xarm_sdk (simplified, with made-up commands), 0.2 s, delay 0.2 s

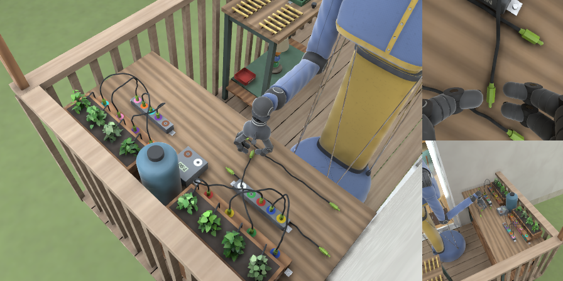R 628 -162 872, 12 1 -99, 43 -90 4, 25, tips 0 -24 159, 15 23 160, -15 23 160. Base. Camera 1377 342 2195, -41 -41 -81, -70 71 0
arm.set_servo_cartesian([627.9, -161.7, 871.6, 177.8, -6.4, 25.9])
arm.set_gripper_position(137)
arm.move_thumb(0.0, -24.4, 159.2)
arm.move_index(15.2, 22.7, 160.3)
arm.move_middle(-15.2, 22.6, 160.3)
base.move(0.0, 0.0, 0.0)

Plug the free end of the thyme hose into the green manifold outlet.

arm.set_servo_cartesian([627.4, -161.8, 849.8, 179.3, -2.4, 25.3])
arm.set_gripper_position(139)
arm.move_thumb(0.0, -24.3, 159.3)
arm.move_index(15.2, 23.2, 160.1)
arm.move_middle(-15.2, 22.5, 160.4)
